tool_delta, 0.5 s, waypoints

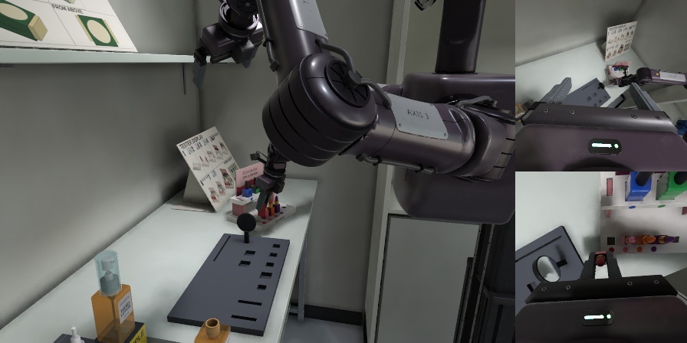R 12 460 1129, -28 94 18, 56 1 83, 19. L -72 15 773, -27 62 74, 78 -31 55, 110. Base. Camera 559, 0 29 96, 100 0 0

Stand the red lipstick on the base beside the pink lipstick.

R518528540496500506494 L500500500500500500500 B500500500
